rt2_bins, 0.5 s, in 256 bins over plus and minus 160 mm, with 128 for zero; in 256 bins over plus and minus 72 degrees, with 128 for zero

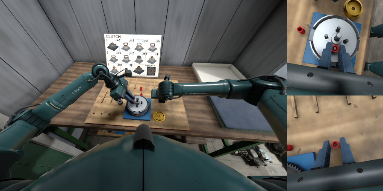R 493 -101 42, 53 -4 -84, -7 -100 0, 22. L 427 60 97, -4 -55 -84, -100 7 1, 15. Base. Head 0 49. Camera 107 0 496, 66 0 -75, 0 -100 0

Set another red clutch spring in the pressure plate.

0 129 128 128 128 128 128 232 128 128 130 128 128 128 185 128 128 128 128 128
